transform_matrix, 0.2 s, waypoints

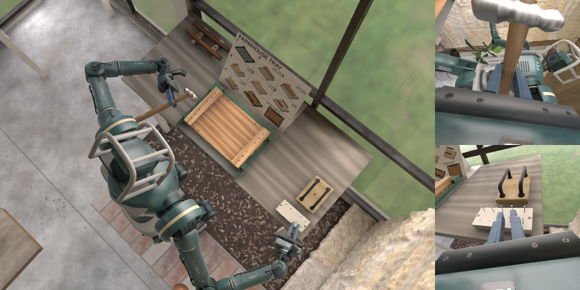R 419 -493 59, 83 44 -34, 46 -89 0, 13. L 315 240 211, -35 -93 9, -24 18 95, 23. Base. Camera 164 -442 1744, 12 26 -96, 80 -60 -6
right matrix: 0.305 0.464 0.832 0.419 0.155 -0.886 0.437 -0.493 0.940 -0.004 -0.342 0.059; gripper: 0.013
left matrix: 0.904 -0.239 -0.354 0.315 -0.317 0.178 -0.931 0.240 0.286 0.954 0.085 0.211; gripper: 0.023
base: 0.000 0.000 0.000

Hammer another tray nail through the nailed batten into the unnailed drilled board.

right matrix: 0.304 0.464 0.832 0.420 0.155 -0.886 0.437 -0.494 0.940 -0.004 -0.341 0.058
left matrix: 0.902 -0.245 -0.354 0.315 -0.316 0.182 -0.931 0.240 0.293 0.952 0.087 0.212; gripper: 0.001
